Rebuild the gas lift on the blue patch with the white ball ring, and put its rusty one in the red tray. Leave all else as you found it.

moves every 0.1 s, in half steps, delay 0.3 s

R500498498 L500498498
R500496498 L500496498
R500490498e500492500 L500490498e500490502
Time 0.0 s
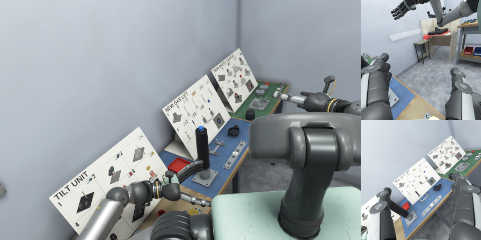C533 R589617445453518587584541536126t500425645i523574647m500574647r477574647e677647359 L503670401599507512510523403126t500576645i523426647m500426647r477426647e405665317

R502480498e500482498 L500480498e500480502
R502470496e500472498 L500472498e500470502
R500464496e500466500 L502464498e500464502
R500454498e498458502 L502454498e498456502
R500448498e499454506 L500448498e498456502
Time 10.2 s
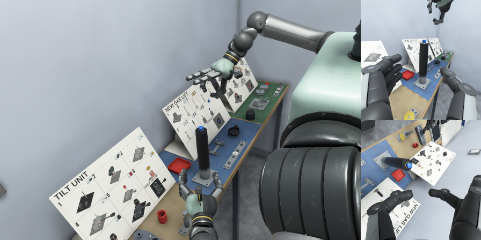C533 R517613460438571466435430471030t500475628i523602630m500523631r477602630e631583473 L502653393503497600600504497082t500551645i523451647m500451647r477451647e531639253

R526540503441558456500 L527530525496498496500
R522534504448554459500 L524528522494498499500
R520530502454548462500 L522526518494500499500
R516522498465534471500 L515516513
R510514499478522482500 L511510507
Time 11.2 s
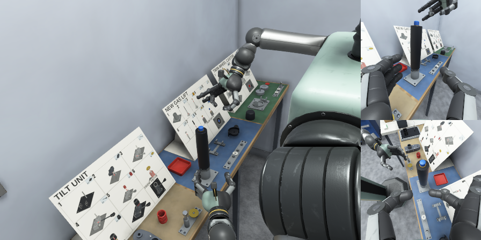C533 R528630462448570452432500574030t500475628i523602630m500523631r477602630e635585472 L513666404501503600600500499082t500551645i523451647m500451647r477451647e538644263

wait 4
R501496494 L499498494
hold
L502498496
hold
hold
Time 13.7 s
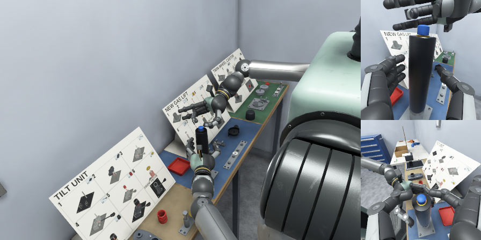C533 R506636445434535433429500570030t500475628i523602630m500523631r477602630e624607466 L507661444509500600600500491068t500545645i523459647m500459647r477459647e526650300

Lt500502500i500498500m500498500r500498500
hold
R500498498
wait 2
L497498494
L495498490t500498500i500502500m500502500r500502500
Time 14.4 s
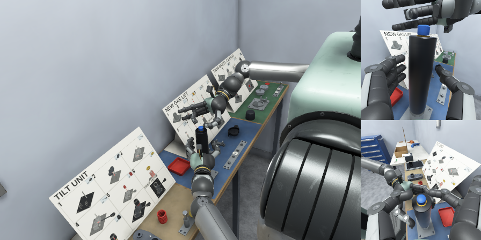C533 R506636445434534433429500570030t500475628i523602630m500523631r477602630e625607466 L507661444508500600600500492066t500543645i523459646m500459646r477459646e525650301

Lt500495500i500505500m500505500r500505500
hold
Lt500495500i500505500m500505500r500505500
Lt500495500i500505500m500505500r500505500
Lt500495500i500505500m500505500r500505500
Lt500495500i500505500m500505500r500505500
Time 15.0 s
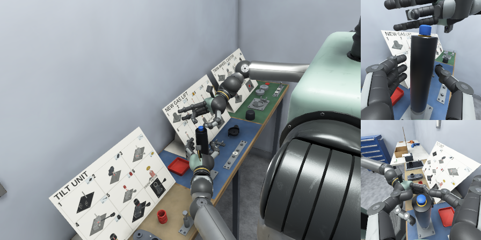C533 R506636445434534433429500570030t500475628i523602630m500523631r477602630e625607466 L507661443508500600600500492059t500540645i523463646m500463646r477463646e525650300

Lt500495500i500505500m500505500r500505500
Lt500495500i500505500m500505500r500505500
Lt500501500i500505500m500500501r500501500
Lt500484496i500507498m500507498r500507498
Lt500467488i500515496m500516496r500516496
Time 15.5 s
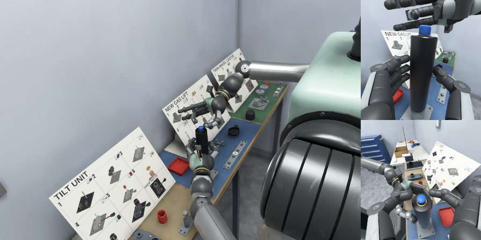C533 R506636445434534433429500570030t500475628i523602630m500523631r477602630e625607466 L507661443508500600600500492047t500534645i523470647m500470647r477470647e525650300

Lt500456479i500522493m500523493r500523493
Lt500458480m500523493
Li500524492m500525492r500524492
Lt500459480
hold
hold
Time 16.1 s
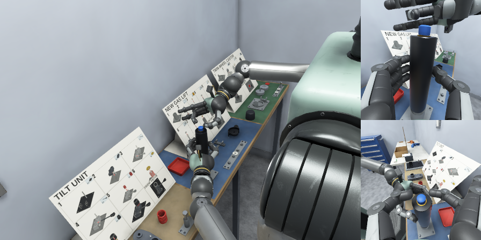C533 R506636445434534433429500570030t500475628i523602630m500523631r477602630e625607466 L507661443508500600600500492043t500531644i523471646m500471646r477471646e525650300

R500504496
R500514498
R500522498
R500524498
R500520498
R500514496
hold
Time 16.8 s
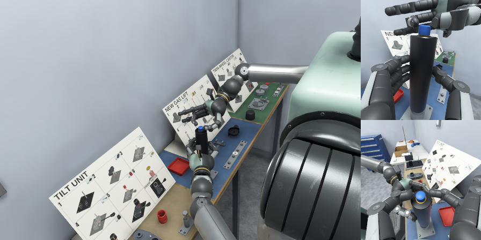C533 R505640445434534433429500570030t500475628i523602630m500523631r477602630e624608465 L507661443508500600600500492043t500531644i523471646m500471646r477471646e525650300

R502502498
Rm500498500
Rt500503501m500495500
Rm500495500
Rt500504500m500495500
Rt500504500m500495500
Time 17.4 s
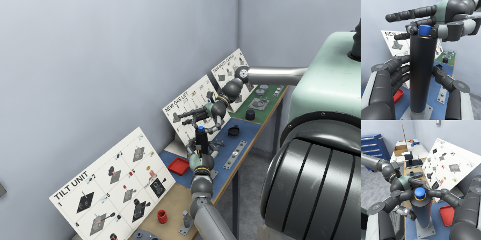C533 R505642445434534433429500570029t500475628i523602630m500522631r477602630e623609465 L507661443508500600600500492043t500531644i523471646m500471646r477471646e525650300

Rt500504500m500495500
Rt500504500m500499500
Rt500504500
Rt500505500
hold
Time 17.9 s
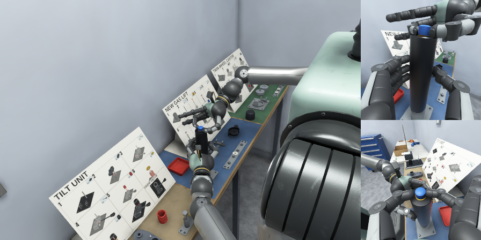C533 R506642445434534433429500570019t500479629i523602630m500516631r477602630e623609465 L507661443508500600600500492043t500531644i523471646m500471646r477471646e525650300

Rt500504497m500492496
Rt500513491i500497502m500477485r500497502
Rt500520485i500494505m500468473r500494505
Rt500522484i500494505m500467471r500494505
Rt500523484i500494505m500466471r500494505
Ri500494505r500494505
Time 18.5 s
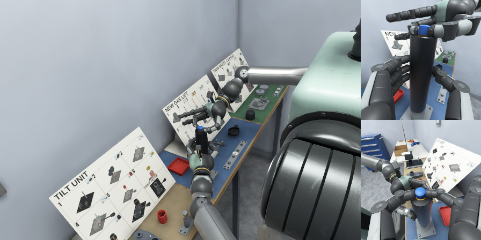C533 R506642445434534433429500570014t500482628i523601630m500514630r477601630e623609465 L507661443509500600600500491043t500531644i523471646m500471646r477471646e525650300

Ri500493505r500493505
Ri500494504r500494504
hold
Ri500496502r500496502
Ri500496502r500496502
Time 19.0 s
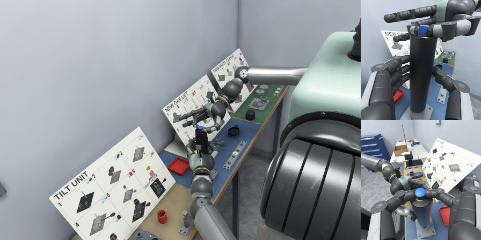C533 R505642445434534433429500570012t500483628i523592638m500514630r477592638e623609465 L507661443509500600600500491043t500531644i523471646m500471646r477471646e525650301

Ri500496502r500496502
Ri500495502r500495502
hold
R500498498i500495502r500495502 L500502496
R500492498 L500506496
R502488498i500497502m500466472r500497502 L500510496
R502484498t500521485m500468473 L500516496
R500478498t500522483m500466470
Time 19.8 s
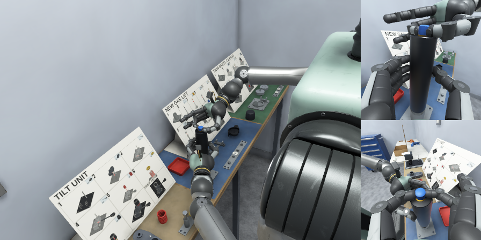C533 R505642445434534433429500570012t500483628i523580644m500514630r477580644e623609465 L507661443508500600600500492043t500531644i523471646m500471646r477471646e525650301

R502480498t500521485i500499500m500466471r500499500 L499516494
R500484498t500518489i500498500m500469476r500498500
R500480500t500514492i500496502m500473481r500496502
R500478500t500511494i500494502m500477485r500494502 L500514496
R500478498t500509496i500497501m500481488r500497501 L500510496
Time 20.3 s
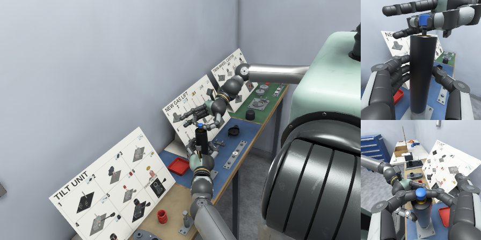C533 R506639445434534433429499570011t500485627i523577646m500514630r477577646e624608465 L507661443508499600600500492043t500531644i523471646m500471646r477471646e525650301

R500484496i500501500r500501500 L502506496
L502502496
Ri500503499r500503499 L500500496
hold
Ri500502499r500502499
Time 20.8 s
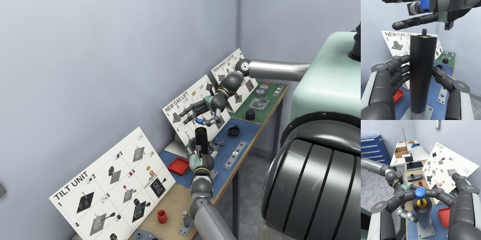C533 R505634445434534433429500570013t500483628i523573647m500513631r477573647e624607466 L507661444508499600600500492043t500531644i523471646m500471646r477471646e525650301

hold
hold
R504496504t500507497m500486492
R511494511t500505498m500490494
R526504521502504498500t500503499m500492496
R543522528504506496500t500502499m500494496
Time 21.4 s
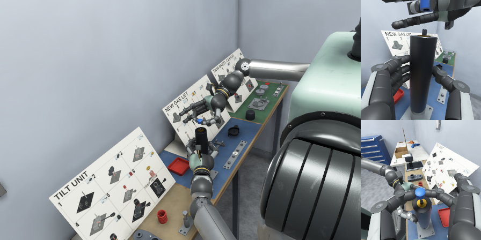C533 R505634445434534433429500570013t500483628i523577646m500513631r477577646e624607466 L507661443508500600600500492043t500531644i523471646m500471646r477471646e525650301

R557544528504510496500i500503499m500495497r500503499
R563564528506514495500t500502499i500506497m500496497r500506497
R559578522508518495500i500508496m500496498r500508496
R550586519508520497500i500508495r500508495e556490476
R542592516506524501500i500507496r500507496e549502471
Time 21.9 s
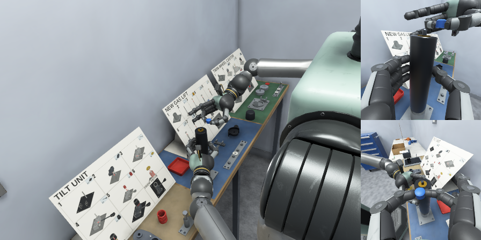C533 R516641452431537438433500575015t500481629i523579645m500514631r477579645e633603465 L507661444508500600600500492043t500531644i523471646m500471646r477471646e525650301

R534596517506526503500i500505497r500505497
R532600515506526503500
R530600515506526503500 Lt500459481i500525492
R527598511506524501500
R525600510506522501500i500502499r500502499
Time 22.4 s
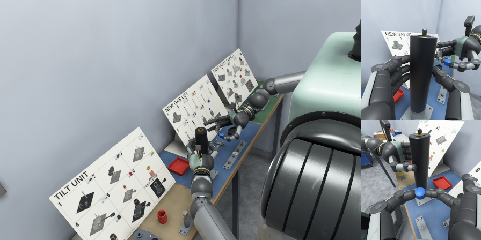C533 R528666458420541456450496586015t500481629i523589640m500514631r477589640e647602458 L507661443508500600600500492043t500531644i523471646m500471646r477471646e525650301

R515592507504516502500
R506580501
R500558500
R500538498
R500518496
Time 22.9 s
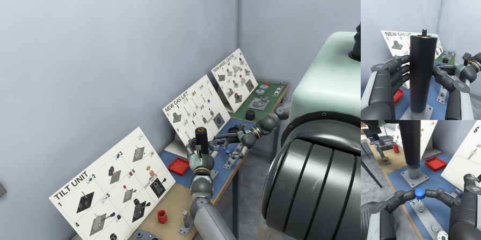C533 R534692461413540473467491594015t500481629i523591638m500514631r477591638e649615447 L507661443508500600600500492043t500531644i523471646m500471646r477471646e525650301

hold
hold
hold
hold
hold
hold
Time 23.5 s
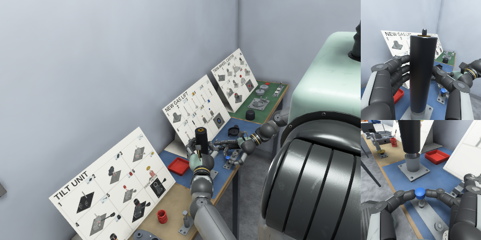C533 R534699461413540473467491594015t500481629i523591638m500514631r477591638e645620445 L507661443508500600600500492043t500531644i523471646m500471646r477471646e525650301

R500498500
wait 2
R506504499
R508510503
R511512505
R509510505
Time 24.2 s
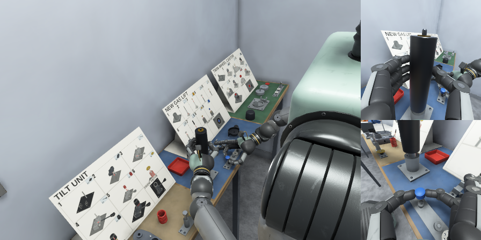C533 R534700462413540473467491594015t500481629i523591638m500514631r477591638e645620445 L507661443508500600600500492043t500531644i523471646m500471646r477471646e525650301

R506508501
R502506498
R500506498
R500508498t500501500m500497498
Rm500499500
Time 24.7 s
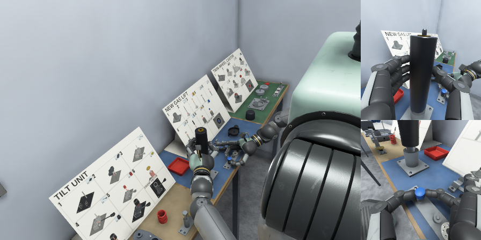C533 R536703463413541473467491594015t500481629i523591638m500514631r477591638e644621445 L507661444508500600600500492043t500531644i523471646m500471646r477471646e525650301

Rt500499500m500501500
hold
Rt500499500
Rt500499500m500501500
Rt500496500m500503500
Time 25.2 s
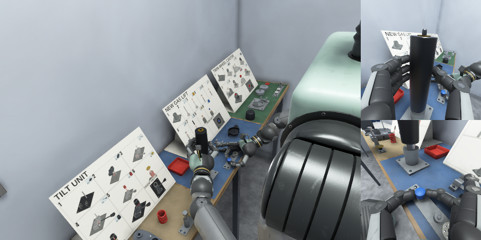C533 R536704463413540473467491594017t500481629i523591638m500516631r477591638e643621445 L507661443508500600600500492043t500531644i523471646m500471646r477471646e525650301

Rt500494500i500504497m500507500r500504497
Rt500496500i500507494m500505500r500507494
Rt500499500i500509493r500509493
Ri500507494r500507494
Ri500505496m500500499r500505496
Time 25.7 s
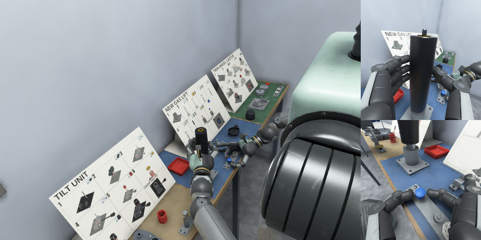C533 R536704463413541473467491594026t500477629i523593637m500520631r477593637e643621445 L507661443508500600600500492043t500531644i523471646m500471646r477471646e525650301

hold
hold
hold
R500488498 Li500526491m500524493r500525492
R500478498t500502500m500499500
R502464498t500502499i500499501m500497499r500499501
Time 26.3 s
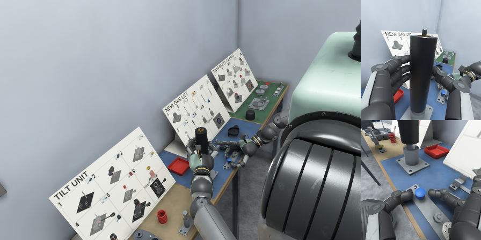C533 R536704463413541473467491594027t500476629i523602629m500521630r477602629e643621445 L507661443508500600600500492043t500531644i523471646m500471646r477471646e525650301

R500448498502500498500t500501500i500501500m500499500r500501500
R498428498503496492500t500501499i500499501m500498499r500499501e530450523
R494412497504492483500t500501500i500500499m500501501r500500499
R489404495508488475500t500500501
R487400493509486471500t500500501i500504497m500501501r500504497
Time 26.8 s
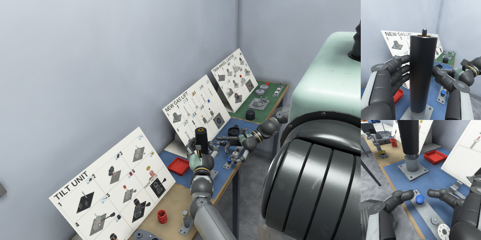C533 R536695463413542473466491594024t500478629i523603629m500520630r477603629e647618446 L507661444508500600600500492043t500531644i523471646m500471646r477471646e525650301

R487400493509486469500i500504496r500504496
R485402493509486469500i500503497r500503497
R483406494509486469500
R483416490509486471500
R476420486508484475500
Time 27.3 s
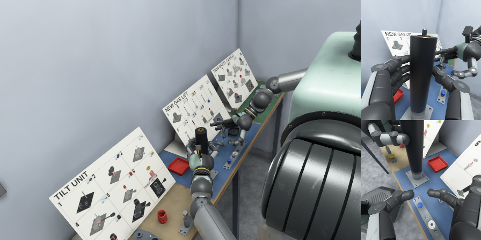C533 R533670462430564468454494589025t500478629i523602630m500520631r477602630e650598458 L507661444508500600600500492043t500531644i523471646m500471646r477471646e525650301

R466424479508482481500
R457430474507480485500
R451438471507480489500
R447444469505478493500e402502524
R444454463505480493500e407468530
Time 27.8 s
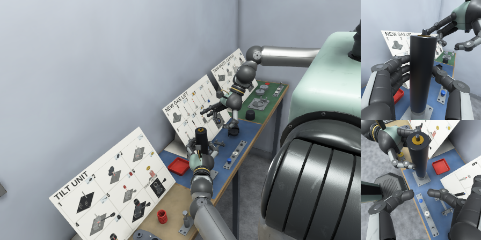C533 R527649459451580466442499581025t500478629i523602629m500520631r477602629e635594468 L507661444508500600600500492043t500531644i523471646m500471646r477471646e525650301

R441462458509484489500e407448530
R445478457513490489500e412450521
R451498457515496486500e419460512
R468512465511502489500e440478504
R484516480506502495500e472490501
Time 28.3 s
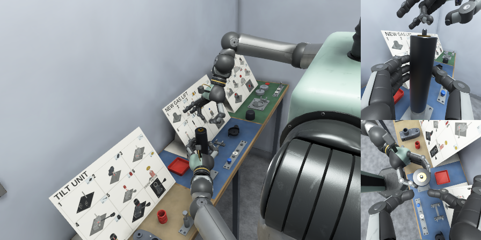C533 R512637451464586464429500571025t500478629i523602629m500520631r477602629e610591476 L507661444508500600600500492043t500531644i523471646m500471646r477471646e525650301

R495512492e492494501
R500504498
R502500498500500500500
hold
R500498496
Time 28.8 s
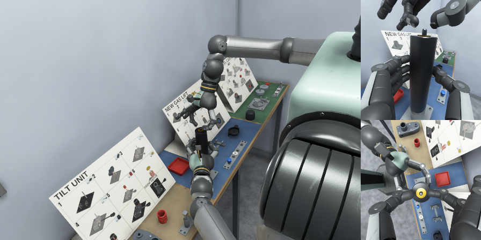C533 R506640445470591470429500571025t500478629i523602629m500520631r477602629e597584478 L507661444508500600600500492043t500531644i523471646m500471646r477471646e525650301

hold
hold
R500506500
R500514500e502494502
R500516500e502492502
R500512500e500492502
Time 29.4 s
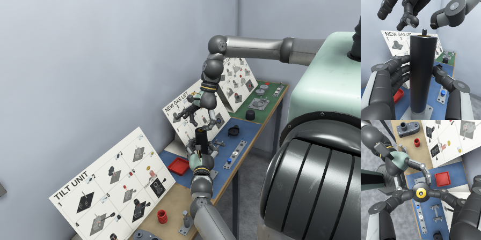C533 R506640445470591470429500570025t500478629i523602629m500520631r477602629e597584478 L507661443508500600600500492043t500531644i523471646m500471646r477471646e525650301

Re500500500
hold
hold
Rt500501500m500498500
Rt500504500m500495500
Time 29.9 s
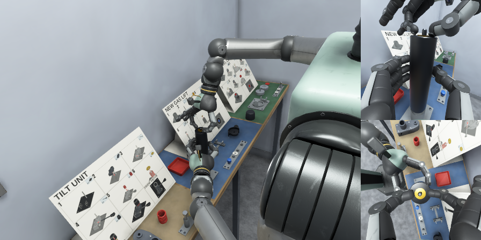C533 R506643446470590470429500571024t500478629i523602629m500520631r477602629e598583478 L507661443508500600600500492043t500531644i523471646m500471646r477471646e525650301

hold
R500502496t500504500m500495500
Rt500498500m500495500
Rt500498500m500500501
Rt500501500i500498501m500497499r500498501
Rt500503499i500494505m500497498r500494505
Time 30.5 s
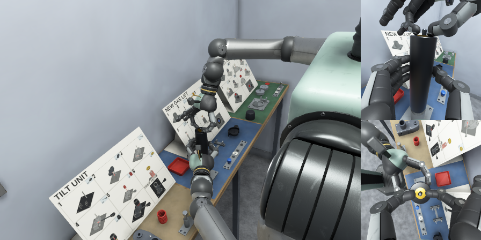C533 R506643446470590470429500571017t500481628i523602629m500516630r477602629e598583478 L507661444508500600600500492043t500531644i523471646m500471646r477471646e525650301

Ri500494505m500496498r500494505
Rt500504499i500494505m500495498r500494505
Ri500494505r500494505
R502498496i500493505r500493505
R502492496i500493504r500493504e496488502
R500484496t500503499i500493504m500495498r500493504e498480504
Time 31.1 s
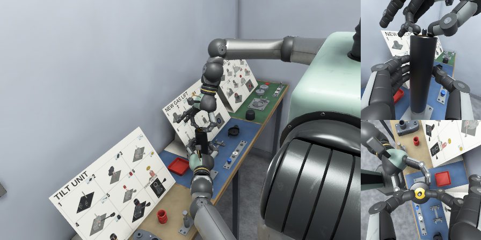C533 R506643446470590470429500571017t500480628i523596634m500514630r477596634e598583478 L507661443508500600600500492043t500531644i523471646m500471646r477471646e525650301

R500478498t500502499m500496498e496478504
R500476498i500500501r500500501e498478504
R500478498i500502499r500502499e498478504
R500486498i500503498r500503498e500486502
Re498496500
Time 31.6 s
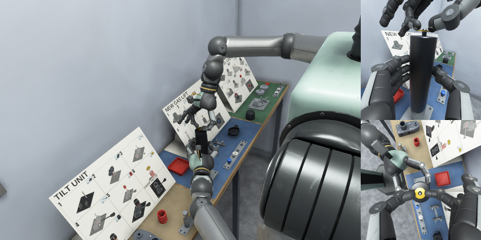C533 R506641446470591470429500570016t500480629i523587640m500515631r477587640e598580479 L507661444508500600600500492043t500531644i523471646m500471646r477471646e525650301

hold
hold
hold
R507496505
R516494516e516490502
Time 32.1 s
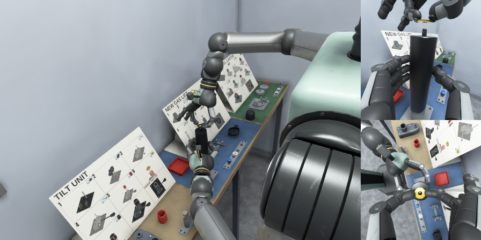C533 R506638446470590470429500571017t500480629i523590639m500515631r477590639e598577479 L507661444508500600600500492043t500531644i523471646m500471646r477471646e525650301

R531498531498502504500e549484503
R549510545493506509500e579486502
R564526556489508511500i500501499m500497499r500501499e602498494
R572540559485510514500i500502499r500502499e607506485 L502500498
R570552557485512516500i500503498e602502480 Lt500460482i500526490
R566560554487512515500t500501500m500498499r500502499e586500477
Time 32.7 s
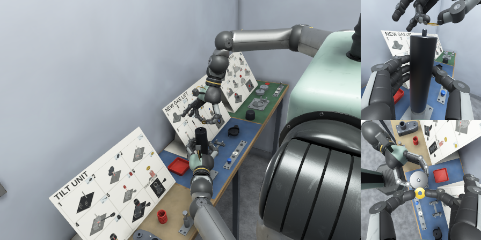C533 R512639453467589468431500572017t500480629i523590639m500515631r477590639e609574480 L507661443509500600600500491043t500531644i523471646m500471646r477471646e525651301

R559570548496514504500r500502499
R553578543503516494500i500501499
R544584536507516489500t500502500i500501499m500497499r500501499
R539588532509516487500t500502499r500502499
R537590530509516487500i500501499
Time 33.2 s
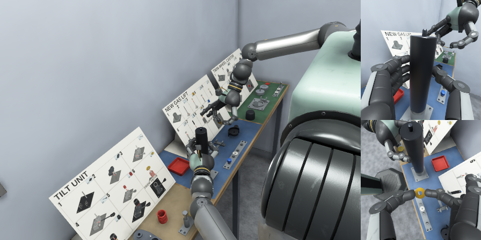C533 R530653468454581464439500579017t500480629i523593637m500515631r477593637e633575474 L507661444508500600600500492043t500531644i523471646m500471646r477471646e525650301

R537592530509514489500r500500499
R533592527509514489500r500501499
R528594523507512489500i500501500r500499500
R516586515505508493500
R506576503e474532501
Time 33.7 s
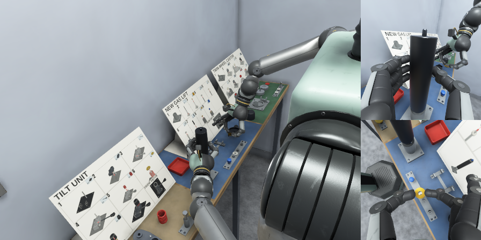C533 R542678478459588476451501587016t500480629i523594636m500515631r477595635e634579473 L507661444508500600600500492043t500531644i523471646m500471646r477471646e525650301

R502552498
R500530498
R500512496
hold
hold
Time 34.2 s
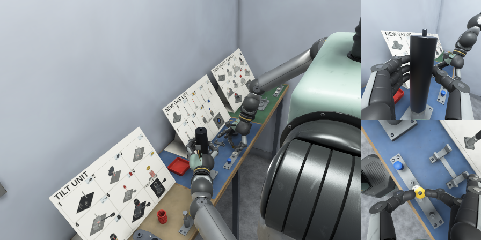C533 R546700482462591481456501590016t500480629i523595635m500515631r477594636e628588473 L507661444508500600600500492043t500531644i523471646m500471646r477471646e525651301

hold
hold
R510500503
R519502508
R525502510
R523502508
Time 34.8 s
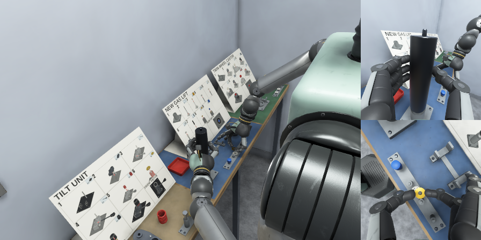C533 R546702481462591481456500590016t500480629i523595635m500515631r477594636e627589473 L507661444508500600600500492043t500531644i523471646m500471646r477471646e525651301

R515504505
R504504502
R500506498
R500508498m500498499r500501500
Rt500501500m500499500r500501500
